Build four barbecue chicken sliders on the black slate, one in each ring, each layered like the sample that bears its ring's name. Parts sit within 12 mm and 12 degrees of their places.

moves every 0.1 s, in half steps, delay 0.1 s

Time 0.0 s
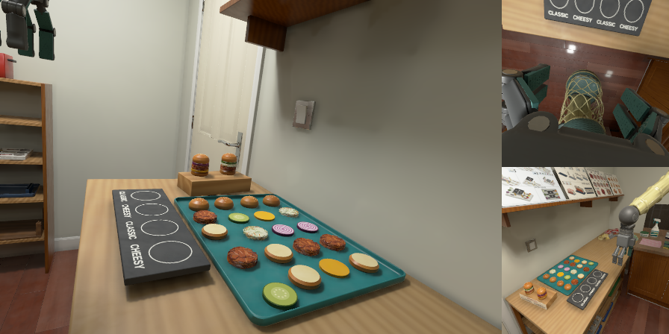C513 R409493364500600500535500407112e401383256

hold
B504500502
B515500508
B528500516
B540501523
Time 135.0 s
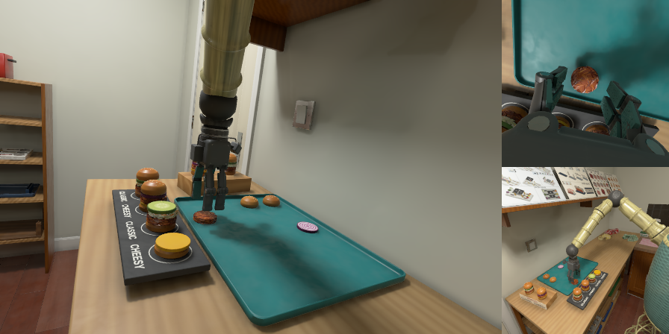C513 R482559406500600500548500412071e486422314

R498520499
R498530499
R500536500
R500532500e506518514
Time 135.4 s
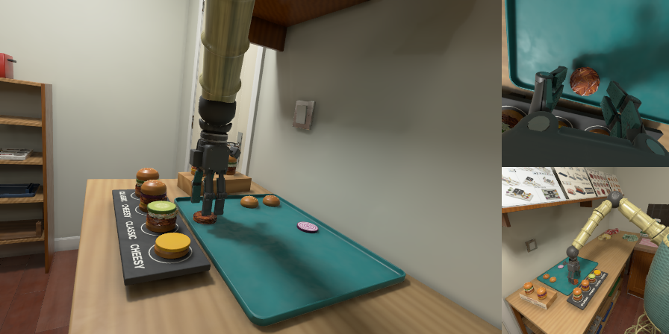C513 R482564406500600500548500412071e487425317

R499522502e504514509
R500512500e502506505
Re501502503
R498500499
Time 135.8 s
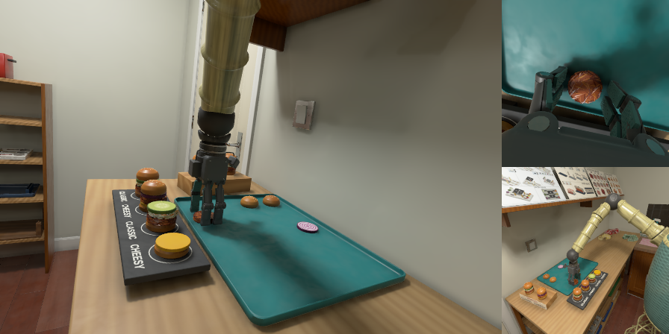C513 R482568406500600500548500412071e487427319

hold
hold
R500500500500500500478
hold
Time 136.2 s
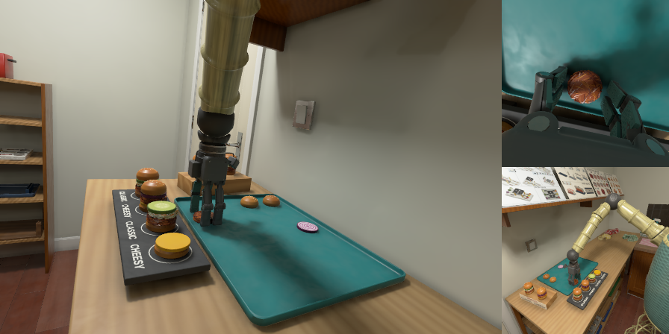C513 R482568406500600500548500412071e487427319

hold
hold
R499498502
R499496502
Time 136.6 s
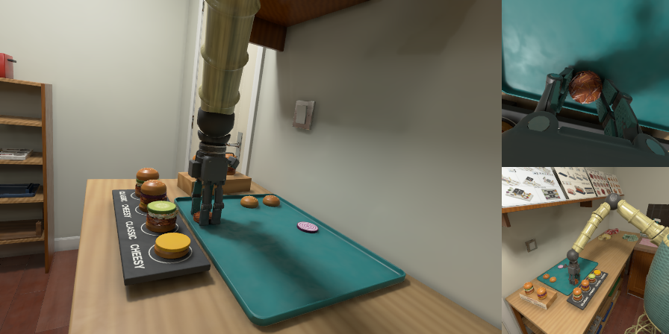C513 R482568406500600500548500412052e487427319

R500490500
R500474500
R499454497e494478477
R497432483e493464456
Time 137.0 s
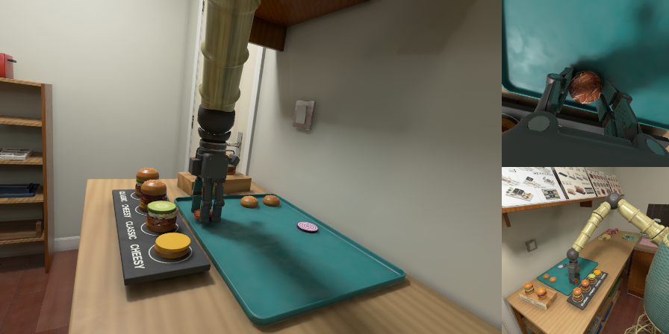C513 R482566406500600500548500412052e487425318

R493416465e490450436
R490420441e488446422
R487438419e489450411
R486458403e491458408
